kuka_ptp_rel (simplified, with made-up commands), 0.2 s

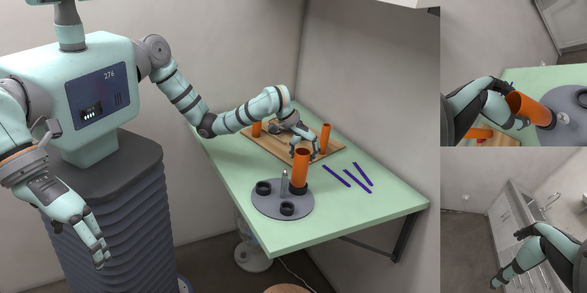R joints 49 94 -23 120 108 -91 71, 444 -343 358, 0 0 -100, 100 0 0, 81, tips 13 -10 103, 18 89 104, 3 90 105. L joints 29 18 10 103 41 -116 57, 529 344 141, 0 0 -100, -93 -37 0, 41, tips 13 -10 105, 20 -64 105, 6 -63 105. Torso joints 310. Base. Camera 790 -504 721, -47 70 -54, 84 55 -1

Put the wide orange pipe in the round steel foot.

L: PTP_REL {A1 -0.05, A2 0.07, A3 -0.01, A4 -0.09, A5 -0.02, A6 0.19, A7 -0.08}
L: GRIP(26.6)
